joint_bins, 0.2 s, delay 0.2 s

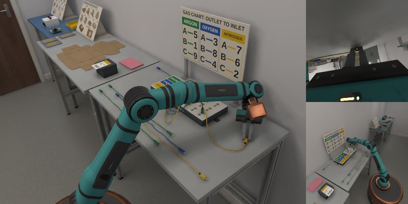R joints 13 30 75 -42 109 127, 779 -310 896, -63 -50 -59, 62 -78 0, 13. Base. Camera 20 -823 1717, 41 71 -57, 83 -55 -8

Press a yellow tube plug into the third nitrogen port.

128 128 128 128 128 128 65 128 128 128
